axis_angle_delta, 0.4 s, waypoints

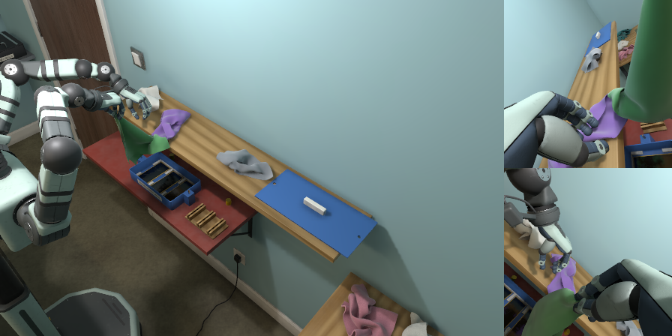R 430 -48 1321, 19 15 -97, 98 3 19, 0, tips 11 36 105, 18 42 105, 3 43 106, -11 39 102. L 559 25 1207, -5 -25 -97, -54 82 -19, 18, tips 13 -24 105, 18 -55 105, 4 -54 105, -11 -55 102. Base. Camera -49 -1132 2116, 53 50 -69, 69 -72 1

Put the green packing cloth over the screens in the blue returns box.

right position: 0.0 -0.1 0.0; gripper: 0.0; thumb: 0.6 3.4 -2.0; index: -0.3 -1.9 -1.1; middle: 0.2 -1.1 -0.6; ring: 0.0 0.0 0.0
left position: 2.1 -2.8 -0.5; rotation: 0.71 -0.53 -0.46 11.2; gripper: 1.8; thumb: -0.1 0.1 0.0; index: 0.0 0.0 0.0; ring: 0.0 0.0 0.0
base: 0.0 0.0 0.0
